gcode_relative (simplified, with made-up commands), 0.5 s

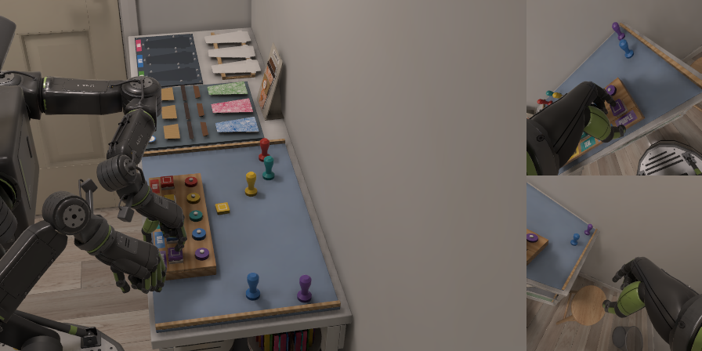R 325 -382 1029, 0 0 -100, 99 -13 0, 27, tips 15 18 124, 15 76 126, 6 43 74, -10 40 66, -22 39 59. L 374 -127 880, -11 0 -99, -99 4 11, 27, tips 15 -17 124, 15 -76 126, 6 -44 73, -10 -40 62, -21 -39 58. Base. Camera 368 -1354 2046, 14 77 -62, 98 -17 1

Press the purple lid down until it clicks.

T1 G91 G1 X-1.5 Y0.1 Z0.6 A0.0 B0.0 C0.0 S26.4
T2 G91 G1 X-3.3 Y0.6 Z-22.7 A0.0 B0.0 C0.0 S26.3
T2 M100 (ring) 0.1 0.3 2.6
